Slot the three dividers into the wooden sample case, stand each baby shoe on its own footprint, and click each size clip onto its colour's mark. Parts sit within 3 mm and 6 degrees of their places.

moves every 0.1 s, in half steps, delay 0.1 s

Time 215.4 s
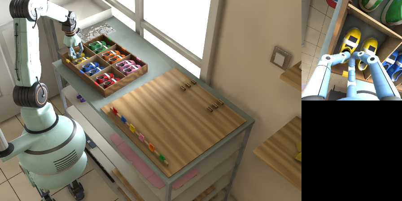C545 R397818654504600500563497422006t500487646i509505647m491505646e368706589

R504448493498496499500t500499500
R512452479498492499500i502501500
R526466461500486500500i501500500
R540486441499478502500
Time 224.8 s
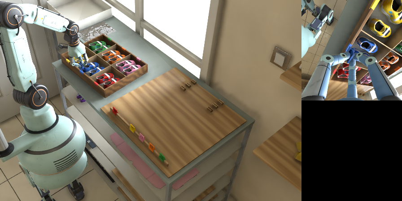C545 R413806618511599509572486568001t500487646i505504647m495505646e360693558

R500500500
hold
R500500500501498498500
hold
R500500500500500500500
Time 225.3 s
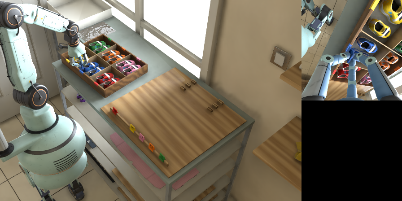C545 R412806618511599510572485568001t500487646i505504647m495505646e360693558

hold
hold
R500506500
R498512499502502501500
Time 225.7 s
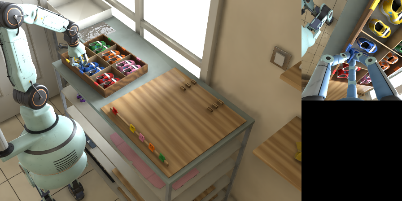C545 R412806618511599510572485568001t500487646i505504647m495505646e360693558

R498514499
R500512500
R500514500
R500516500
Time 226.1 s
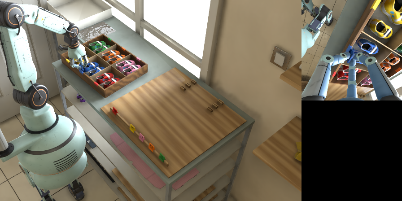C545 R412808618511599510573485567001t500487646i505504647m495505646e361694560

R500514500
R500508500
hold
hold
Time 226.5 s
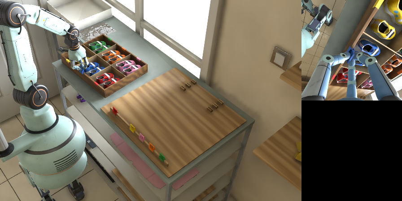C545 R412811618511599510572485567000t500487646i505505647m495502646e362694561

hold
R498506499501498498500
R498512499
R498516499
R500516500
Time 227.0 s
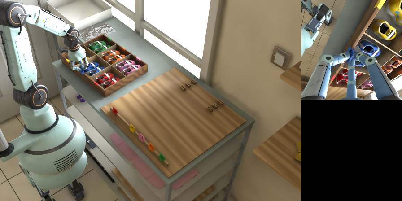C545 R412813618512599511572484568000t500487646i505505647m495502646e362694562

R500514500
R500516500
R500516500m529484474
hold
R500510500
R500504500
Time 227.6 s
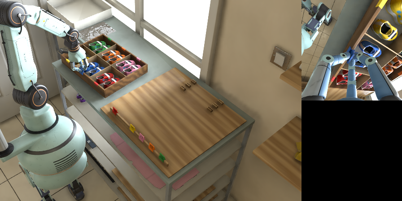C545 R412813618512599511572484568000t500488645i505505647m495502645e362694562

R500502500
R500500500
R500498500
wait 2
Rt500519489i476484479m523487481
Rt500513493i482488486m517490488
R498494499t500510495i486490490m513493491
R498490499t500507497i489492493m510495494
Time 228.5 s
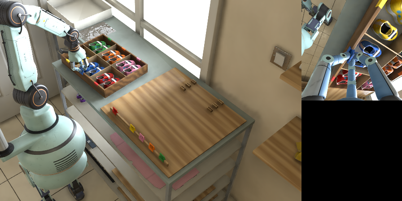C545 R412813618512599511572484568001t500487646i505505647m495502646e362694562

R498488499t500505497i491493494m508496495
R500488500t500504498i493496495m507497496
Rt500504498i494496496m506497496
Rt500503499i494497497m505498497
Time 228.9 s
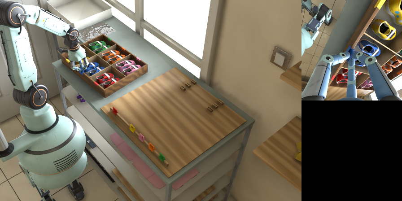C545 R412812618512599511572484568002t500486646i506503647m494503646e362694561

Ri495497498m504498498
Rt500503499
Rt500503499i496498497
Rt500502499i496498497m504498498
Rm503499498
Rt500501499i499499499m501500499
Rt500499500i504502500m495503500
Rt500498500i508504500m492505500
Rt500498500i507504500
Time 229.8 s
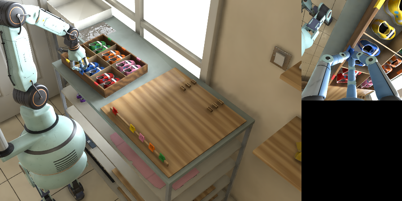C545 R412811618512599511572484568005t500485647i507504647m493504647e362694561

hold
hold
hold
hold
R500492500
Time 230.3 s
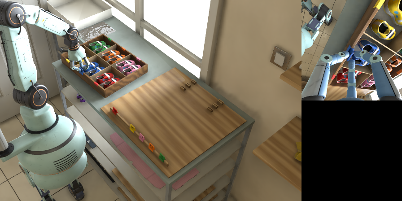C545 R412811618512599511572484568017t500483647i514508647m486508647e361694561

R500480500
R500468500
R501458498
R509458486
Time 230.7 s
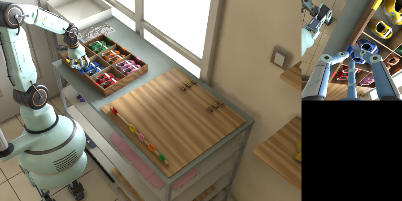C545 R412807618512599511572484568017t500483647i514508647m486508647e360693558

R520464472
R539480452499502502500
R553494432496502503500
R565500416496502503500
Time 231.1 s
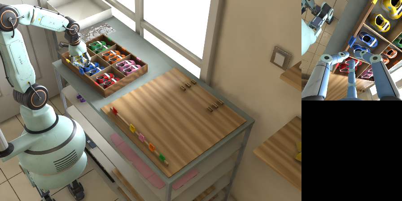C545 R417800612511599511572484567017t500483647i514508647m486508647e357693553

R573500404496502503500
R578500400496502503500
R578502400495502502500
R579502398495504502500
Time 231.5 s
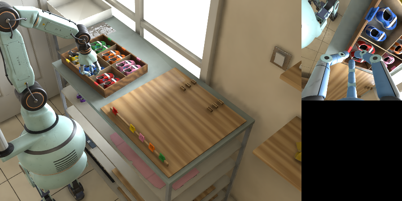C545 R432800592508599510573487567017t500483647i514508647m486508647e359693554

R579502398495504502500
R579502398495502502500
R578502400494502504500
R578502400
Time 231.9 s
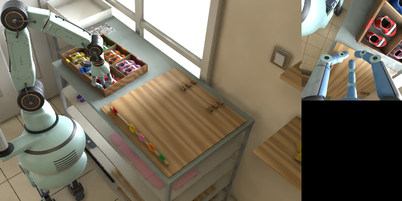C545 R448800570506600507575491566017t500483647i514508647m486508647e371693556

R581502397493502501500
R581504397493502501500
R579510398495502502500
R578520400495504502500
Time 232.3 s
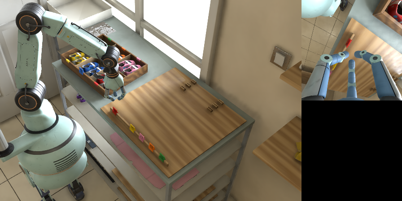C545 R465800547503600504576495565017t500483647i514508647m486508647e388694552

R578530400495504502500
R570534412495502502500
R557532428495500502500
R540526450
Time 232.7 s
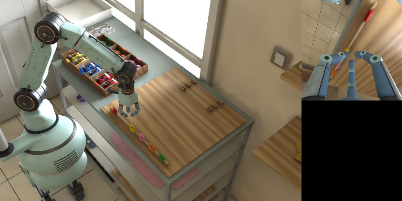C545 R481805526501600502577498563017t500483647i514508647m486508647e407700543

R526522466
R516514481498502499500
R508508493
R503504499498500499500
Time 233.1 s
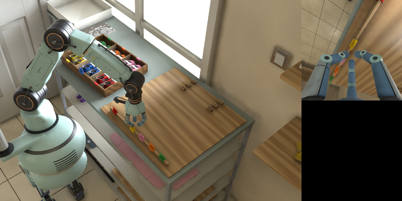C545 R487810518500600501578500563017t500483647i514508647m486508647e415704539

hold
hold
hold
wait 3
R491508509
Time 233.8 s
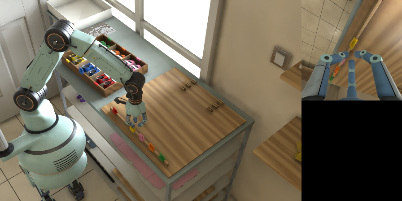C545 R488810517500600500578500563017t500483647i514508647m486508647e415704539

R485516517
R484520519
R486522515
R494528508
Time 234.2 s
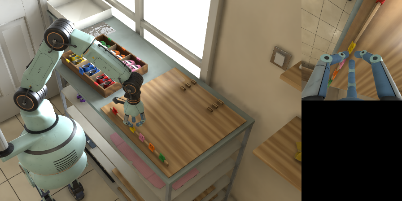C545 R485813520500600500578500563017t500483647i514508647m486508647e415704540

R496532503
R500528500
R500520500
R500510500
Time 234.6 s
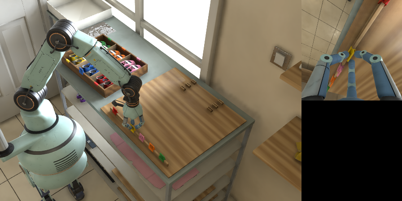C545 R484819521500600500578500563017t500483647i514508647m486508647e417705540

hold
hold
Rt500505500i495497500m504498500
hold
Rt500505500i495497500m505497500
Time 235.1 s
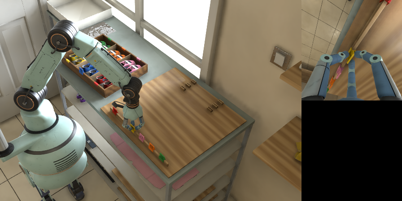C545 R484821521500600500578500563016t500484647i514508647m486508647e418705540

Rt500501500i499500499m505497500
Rm505497500
Rm506496499
Rm506495499
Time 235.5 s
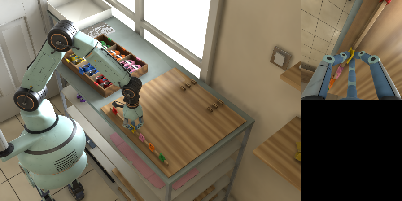C545 R484820521500600500578500563010t500486647i511507647m490507648e418705540

Rt500511495i488492493m513491491
Rt500520488i477486483m524484480
Rt500527482i470481474m530480470
Ri473484477m528480472
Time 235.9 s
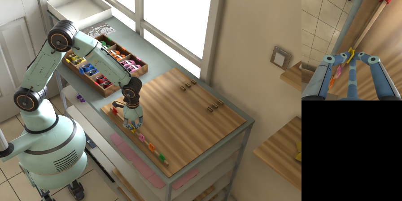C545 R484820521500600500578500563002t500489646i507504644m496507647e418705540

R500496500t500524484
R500490500t500524485
R500480500
R500470500
